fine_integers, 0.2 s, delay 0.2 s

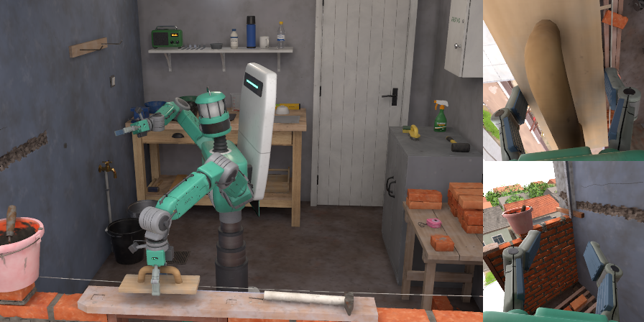R 473 -130 1273, 79 61 0, 58 -74 -35, 56. L 386 798 1011, 0 0 -100, -30 -95 0, 88. Base. Camera 450 2291 1881, -21 -93 -30, -98 22 -1
47281,-12973,127320,-18149,-2834,-16065,5609,38622,79820,101081,31034,-4798,-48,8799,0,0,0

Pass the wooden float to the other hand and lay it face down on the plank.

47280,-13015,127322,-18132,-2818,-16064,5610,38552,79823,97458,31051,-4808,-30,7822,1,17,1
